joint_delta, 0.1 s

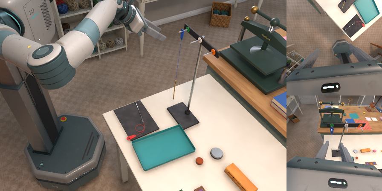R joints 106 37 -91 119 -117 62 -114, 672 -38 524, 66 40 -64, 47 -88 -6, 46. L joints 108 38 -84 117 110 -99 81, 499 158 488, 0 0 -100, 0 -100 0, 128. Torso joints 841. Camera 750 -949 1124, -11 67 -73, 99 17 1

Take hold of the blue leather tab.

R447481503472364419496500 L500500500500501500500500
